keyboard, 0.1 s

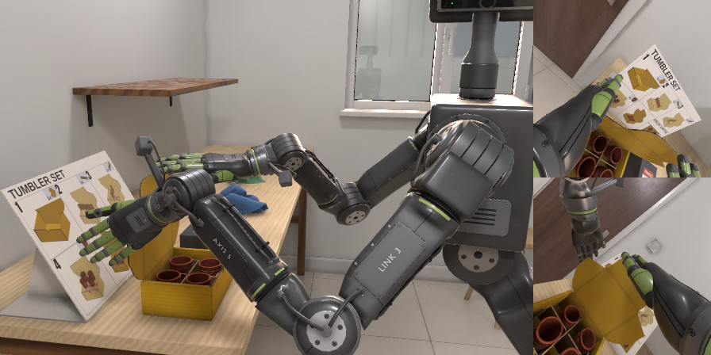R -149 285 967, -62 78 5, -75 -58 -32, 30, tips 56 103 74, 27 144 97, 4 154 102, -17 144 98, -40 123 85. L -258 291 883, -23 26 94, 81 -48 33, 30, tips 56 -104 74, 27 -144 97, 4 -153 102, -17 -145 97, -40 -120 88. Base. Camera 507, 0 24 97, 100 -1 0

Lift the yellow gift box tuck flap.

R> a6 k3 e3 x1 L> x1
